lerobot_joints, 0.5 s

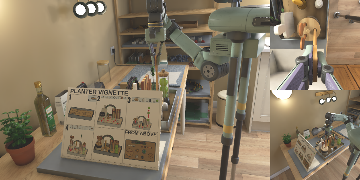R joints 17 119 -51 112 -47 105 3, 414 273 356, -3 8 -100, -94 -34 0, 5. Torso joints 617. Base. Camera -116 1152 625, 56 -74 -37, -81 -58 -7
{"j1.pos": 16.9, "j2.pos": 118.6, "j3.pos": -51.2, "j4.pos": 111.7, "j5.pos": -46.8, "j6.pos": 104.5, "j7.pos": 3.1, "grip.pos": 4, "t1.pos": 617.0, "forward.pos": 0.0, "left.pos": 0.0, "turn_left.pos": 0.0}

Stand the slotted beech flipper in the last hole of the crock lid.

{"j1.pos": 17.7, "j2.pos": 116.1, "j3.pos": -53.5, "j4.pos": 116.7, "j5.pos": -49.1, "j6.pos": 101.2, "j7.pos": 4.1, "grip.pos": 0, "t1.pos": 617.0, "forward.pos": 0.0, "left.pos": 0.1, "turn_left.pos": 0.0}
